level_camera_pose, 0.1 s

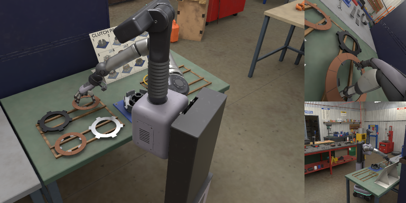R -314 876 1091, 0 100 0, -98 0 -19, 74, tips 14 1 106, 18 88 105, 4 88 105, -8 34 56. Base. Camera 928, 1 62 78, 100 -2 0
R421719523500600500402500481074t500500500i500500500m500500500r500500500 B500500500

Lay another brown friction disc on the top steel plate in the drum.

R428708523500600500402500481081t501465484i505513494m493525490r500500499
